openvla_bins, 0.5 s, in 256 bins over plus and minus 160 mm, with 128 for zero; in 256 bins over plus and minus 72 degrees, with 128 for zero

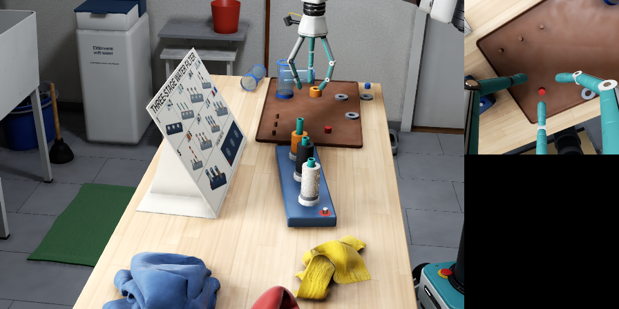R 222 -202 1893, 0 89 45, 91 -19 37, 52, tips 0 -33 200, 28 16 200, -28 17 200. Base. Camera 1642, 0 -89 -46

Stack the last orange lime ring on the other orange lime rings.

148 102 218 128 124 126 77 128 128 128 128 128 128 128 128 128 128 128 128
